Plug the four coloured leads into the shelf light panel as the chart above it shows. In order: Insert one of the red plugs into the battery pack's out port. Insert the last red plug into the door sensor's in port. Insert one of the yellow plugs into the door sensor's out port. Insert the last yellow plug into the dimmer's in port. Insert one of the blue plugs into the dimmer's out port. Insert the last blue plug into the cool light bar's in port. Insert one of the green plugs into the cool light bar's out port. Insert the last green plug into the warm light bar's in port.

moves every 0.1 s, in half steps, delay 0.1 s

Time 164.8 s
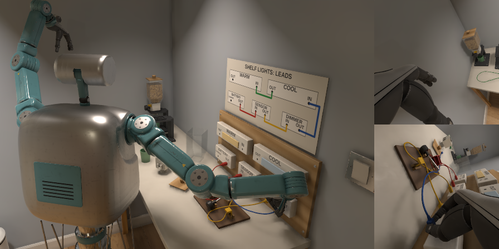C520 R581656457537591520452500588002t518536624i516559625m507545562e511618443 L337530622500600500480500402096t515512623i521394624m504394625e315542565

Rt498515495i502485495
Rt498516494i503483494
R508500503499494498500t500527488i505472487m500500501
R517500504501486497500t503540477i509461475
R521498509501480497500i509460474
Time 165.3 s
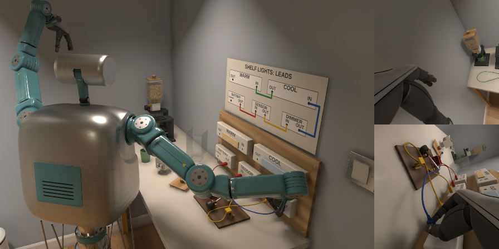C520 R582656457536591522448500585000t518537624i517559625m507545563e514616445 L337530622500600500480500402096t515512623i521394624m504394625e315542565

R522498511501480497500t502540477i508459474
R520500513500484496500t501539477
R518500512500488496500
R518500512500492496500
Rt501539477i508460475m500500499
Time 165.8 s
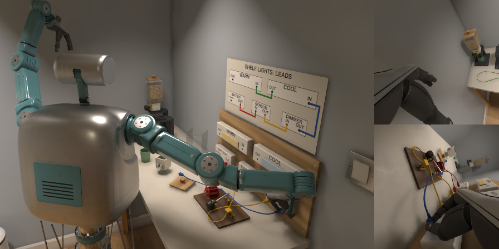C520 R584656458534590527438500578000t521539623i516560625m507545563e521609451 L337530622501600500480500402096t515512623i521394624m504394625e315542565

R513500512501504497500
R507500508501512497500
R501500504500520500500
R494502500501528502500
R491502499501528502500
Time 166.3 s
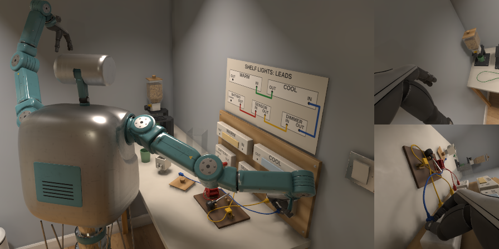C520 R583656458536591523445501583000t521539623i516559625m507545562e515615446 L337530622500600500480500402096t515512623i521394624m504394625e315542565

hold
Rt503540476i509460475
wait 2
Rt501522491i504478491
R497498497t500499500i500499500
Ri500501500
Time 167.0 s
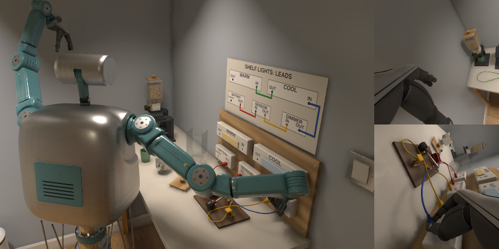C520 R583656458537591520453500588000t519537624i516560625m507545562e512618444 L337530622500600500480500402096t515512623i521394624m504394625e315542565

Rt500499500i500501500
Rt500499499i500501499
Rt500498499i500502499
R500500500t499491500i500506500m500499504
R500496500t498492501i500507500
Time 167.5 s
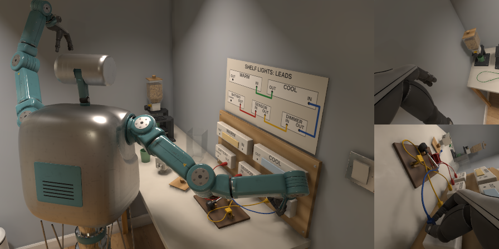C520 R582656458537591520453500588005t519534623i515563625m507545562e512618444 L337530622500600500480500402096t515512623i521394624m504394625e315542565

R496490500t497494501i500504500m499499509
R485478506500496500500i500499500m499499507
R466466518500486500500m499500506e481502480
R448460536500474500500m500500502e468494468
R430466556500462500500m500500502e463486461
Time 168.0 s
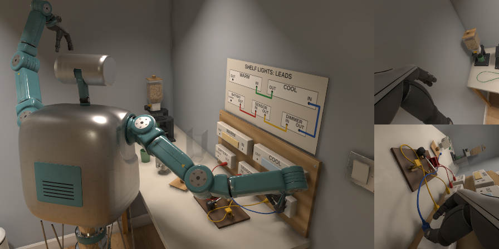C520 R576649461536591523445501584013t516527624i515567625m506543572e508618439 L337530622500600500480500402096t515512623i521394624m504394625e316542565

R418474570501454502500m500500502e465478462
R416484579501452502500e471470466
R417490583503452501500m500501501e479456470
R415494584503452501500e489460478
R415496584503454501500e497480493
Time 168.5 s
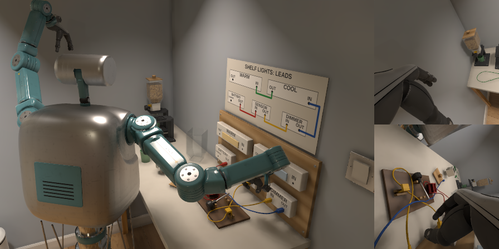C520 R557645479525591533419501558013t516527624i515567625m506543574e501610431 L337530622500600500480500402096t515512623i521394624m504394625e316542565

R419498587503458501500
R421500588501462502500
R421502588501464502500
R420504590503468501500
R423508592503468501500
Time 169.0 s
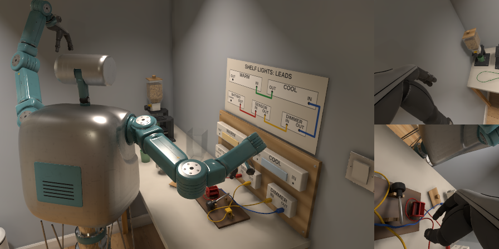C520 R533645504511591540403500525013t516527624i515567625m506544574e504610433 L337530622500600500480500402096t515512623i521394624m504394625e316542565

R424510591501468502500
R427512592500466500500e551502546
R428514594502464499500
R430516595503460501500
R433520596501458502500
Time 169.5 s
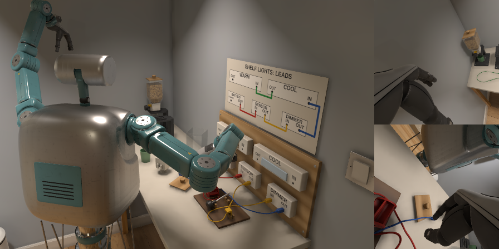C520 R515648526499591542400500497013t516527624i515567625m506544574e518608447 L337530622500600500480500402096t515512623i521394624m504394625e316542565

R436526597500456500500
R437532596502458499500
R443538594503458501500
R452540584503464501500
R467532563502474499500
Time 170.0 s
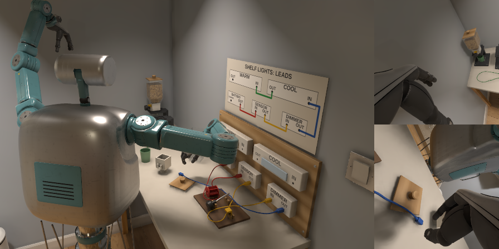C520 R498656550483591538408499460013t516527624i515567625m506544574e534597479 L337530622500600500480500402096t515512623i521394624m504394625e316542565

R480522541502484499500
R492510518
R498502505500498500500
hold
hold
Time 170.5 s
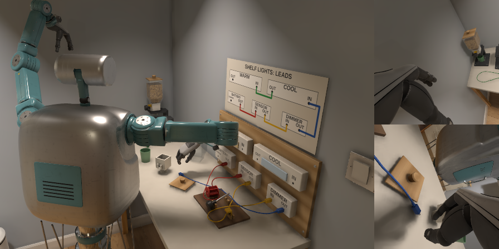C520 R494660557479591536413500451013t516527624i515567625m506544574e535594489 L337530622500600500480500402096t515512623i521394624m504394625e316542565

R498500494497496497500
R493500488489492494500
R485500480480486487500
R481500475474482483500
R482498477478482483500
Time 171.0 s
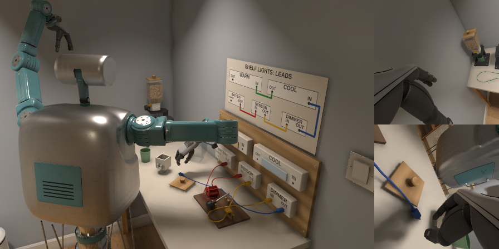C520 R492660553483595526417500444013t516527624i515567625m506544574e535592494 L337530622500600500480500402096t515512623i521394624m504394625e316542565

R487498484485488489500
R494500491491494495500
hold
hold
hold
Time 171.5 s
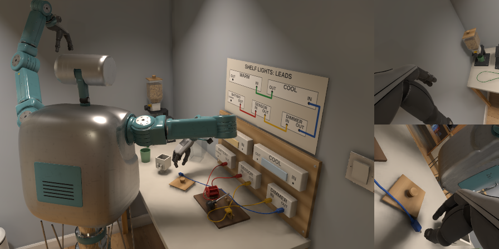C520 R490660550488598515421500438013t516527624i515567625m506544574e535591498 L337530622500600500480500402096t515512623i521394624m504394625e316542565

R503510497
R505524491
R508538488
R510544487500502500500
R508540493
